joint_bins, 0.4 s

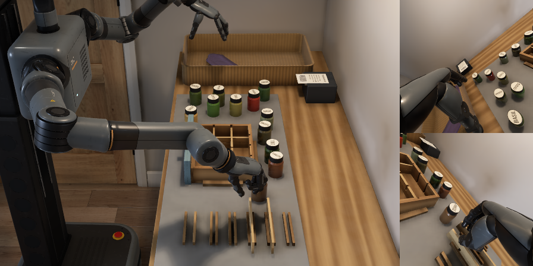R joints 60 87 -70 99 92 -31 3, 650 -364 102, 11 4 -99, 91 40 12, 18, tips 17 29 124, 25 64 125, 6 64 124, -13 40 66. L joints 22 60 5 130 58 -101 37, 518 315 256, 0 0 -100, -100 0 0, 96, tips 17 13 122, 29 -106 123, 6 -107 125, -18 -107 121. Torso joints 589. Camera 599 -1515 1034, -5 84 -55, 100 5 -2

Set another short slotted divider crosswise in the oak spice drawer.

125 127 120 112 91 132 184 48 128 128 128 128 128 128 128 128 128 128 128 128 129 128 128 128 129 127 128 255 128 128 128 128 128 128 128 128 128 128 128 128 126
